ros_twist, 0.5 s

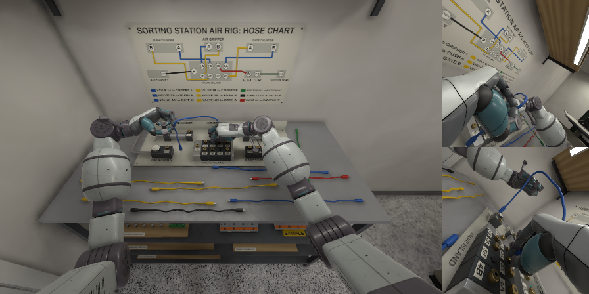R 759 23 78, 39 45 -80, 0 87 49, 0, tips 20 52 151, 33 66 154, 9 73 155. L 650 177 242, -33 -92 -21, -91 37 -21, 0, tips 24 -47 134, 28 -65 136, 9 -56 78. Base. Head 0 45. Camera 117 -1 664, 71 0 -71, 0 -100 0

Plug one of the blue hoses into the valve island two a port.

right_twist: {linear: {x: -0.001, y: -0.001, z: -0.008}, angular: {x: 0.00, y: 0.00, z: 0.00}}
right_gripper: {position: 0.000}
right_thumb: {thumb_x: 0.000, thumb_y: 0.000, thumb_z: 0.000}
right_index: {index_x: 0.000, index_y: 0.000, index_z: 0.000}
right_middle: {middle_x: 0.000, middle_y: 0.000, middle_z: 0.000}
left_twist: {linear: {x: 0.000, y: 0.000, z: 0.000}, angular: {x: 0.00, y: 0.00, z: 0.00}}
left_gripper: {position: 0.000}
left_thumb: {thumb_x: 0.000, thumb_y: 0.000, thumb_z: 0.000}
left_index: {index_x: 0.000, index_y: 0.000, index_z: 0.000}
left_middle: {middle_x: 0.000, middle_y: 0.000, middle_z: 0.000}
cmd_vel: {linear: {x: 0.000, y: 0.000}, angular: {z: 0.000}}
head: {pan: 0.00, tilt: 0.00}
